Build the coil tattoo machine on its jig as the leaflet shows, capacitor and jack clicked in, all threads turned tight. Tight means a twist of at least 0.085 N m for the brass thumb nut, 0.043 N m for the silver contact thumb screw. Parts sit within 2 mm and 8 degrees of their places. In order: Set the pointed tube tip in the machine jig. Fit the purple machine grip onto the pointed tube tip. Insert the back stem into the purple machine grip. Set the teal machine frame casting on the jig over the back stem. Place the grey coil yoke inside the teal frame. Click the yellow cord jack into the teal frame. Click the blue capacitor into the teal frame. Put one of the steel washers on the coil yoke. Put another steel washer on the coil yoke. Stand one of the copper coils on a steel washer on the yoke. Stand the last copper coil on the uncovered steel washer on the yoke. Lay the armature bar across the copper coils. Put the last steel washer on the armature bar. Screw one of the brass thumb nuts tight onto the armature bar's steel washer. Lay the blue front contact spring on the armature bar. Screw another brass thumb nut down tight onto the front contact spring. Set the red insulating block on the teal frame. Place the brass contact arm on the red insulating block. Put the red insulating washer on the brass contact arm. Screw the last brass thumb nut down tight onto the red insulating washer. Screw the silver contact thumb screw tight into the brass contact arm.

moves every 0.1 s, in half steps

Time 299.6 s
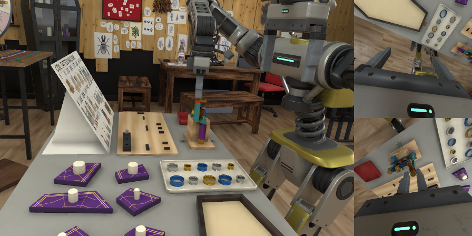C517 R521552479500600500504500400018e520475548 L554518392500600500466500594110e609489354

R500500500500390500500
R500500500498390500500
R500500500498390500500e487524508
R500500500500390500500
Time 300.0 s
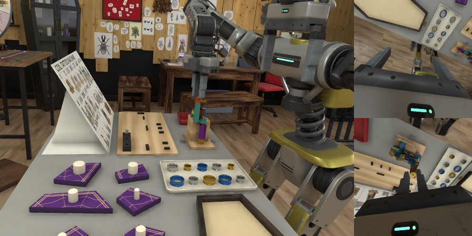C517 R521552479500600500568500427018e517480550 L554518392500600500466500594110e609489354

R500500500500392500500
R500502500500392500500e490520503
R500502500500390500500
R500500500500390500500
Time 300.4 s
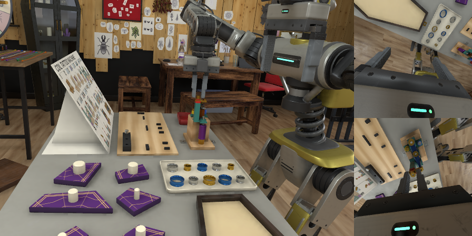C517 R521552479500600500600500510018e515485550 L554518392500600500466500594110e609490354

R500500500498390500500e493518505
R500500500498390500500
R500500500500392500500
R500500500500392500500e494516501
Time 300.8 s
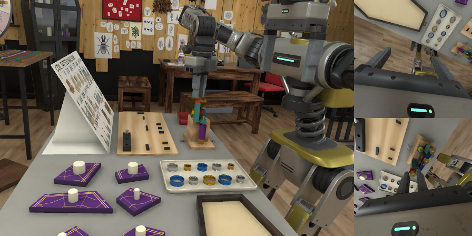C517 R521552479500600500561500579018e513489551 L554518392500600500466500594110e609489354

R500500500500390500500
R500500500500390500500
R500500500500390500500e494516501
R500500500500390500500
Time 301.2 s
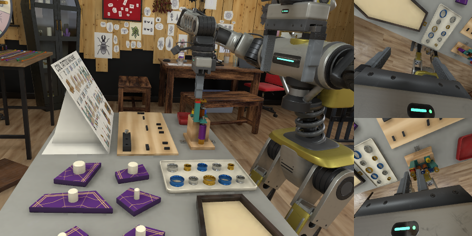C517 R521552479500600500484500599018e512493551 L554518392500600500466500594110e609489354

R500500500500390500500
R500502500500392500500e496512499
R500500500500392500500
R500500500500390500500
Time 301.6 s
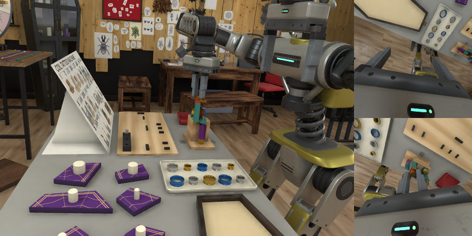C517 R521552479500600500418500557018e511496551 L554518392500600500466500594110e609489354

R500500500500398500481
R500500500500438500500
R500500500500486500500
R500500500500544500500e504486501
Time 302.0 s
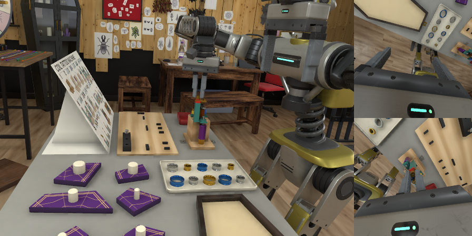C517 R521552479500600500404500528013e510499551 L554518392500600500466500594110e609489354

R500500500500590500500
R500500500500610500500
R500500500500612500500e506482499
R500500500500612500500
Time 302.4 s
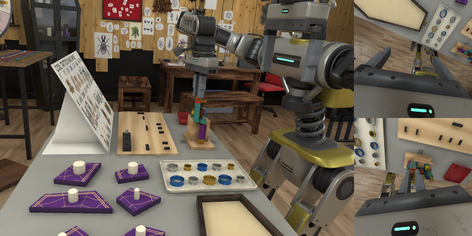C517 R521552479500600500444500583013e511495551 L554518392500600500466500594110e609489354

R500500500500612500500
R500500500500612500500e506482501
R500500500500612500500
R500500500500612500500
